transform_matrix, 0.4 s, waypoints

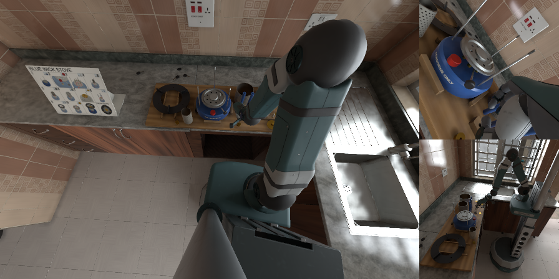R 467 118 137, 15 -10 -98, 90 44 9, 8, tips 17 30 106, 18 64 108, 6 43 74. Base. Head 12 67. Camera -3 185 831, 38 8 -92, 20 -98 0
matrix: -0.418 0.895 0.152 0.467 0.894 0.435 -0.104 0.118 -0.159 0.092 -0.983 0.137; gripper: 0.008; thumb: 0.017 0.030 0.106; index: 0.018 0.064 0.108; middle: 0.006 0.043 0.074
base: 0.000 0.000 0.000
head: 0.205 1.172

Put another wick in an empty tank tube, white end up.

matrix: -0.215 0.974 0.073 0.492 0.974 0.219 -0.059 0.070 -0.073 0.058 -0.996 0.103; gripper: 0.009; middle: 0.006 0.043 0.073
base: 0.000 0.000 -0.001
